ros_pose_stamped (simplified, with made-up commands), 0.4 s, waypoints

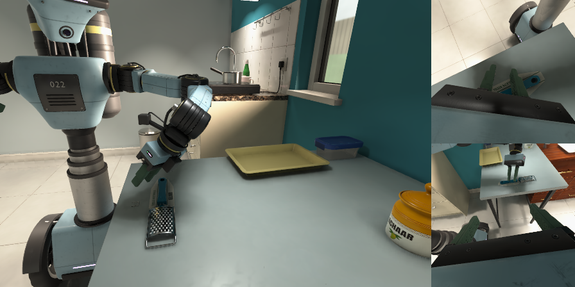R 412 -40 229, 4 85 -53, 99 2 10, 110. L 488 307 56, -23 -57 -78, -79 58 -19, 32. Camera 1000 380 328, -92 21 -34, 21 98 2
right_pose: {position: {x: 0.4123, y: -0.0403, z: 0.2294}, orientation: {x: -0.594, y: -0.642, z: -0.371, w: 0.313}}
right_gripper: {position: 0.1100}
left_pose: {position: {x: 0.4879, y: 0.3068, z: 0.0559}, orientation: {x: 0.399, y: -0.856, z: 0.223, w: 0.240}}
left_gripper: {position: 0.0316}

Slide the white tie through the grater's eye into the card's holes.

left_pose: {position: {x: 0.5000, y: 0.3003, z: 0.0518}, orientation: {x: 0.542, y: -0.725, z: 0.321, w: 0.278}}
